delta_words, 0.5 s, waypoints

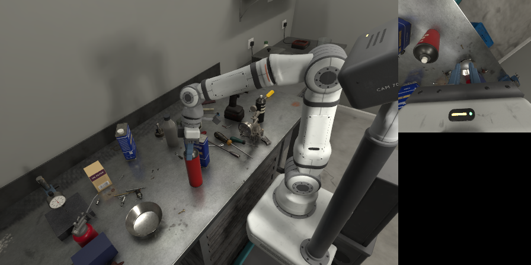R -94 572 562, -18 95 -26, 18 -23 -96, 19. Base. Camera 853, -6 64 77, 100 10 0

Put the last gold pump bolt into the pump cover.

R left 50 down 89 near 48 tipaway 11 ccw 15 tipleft 5 B500500500
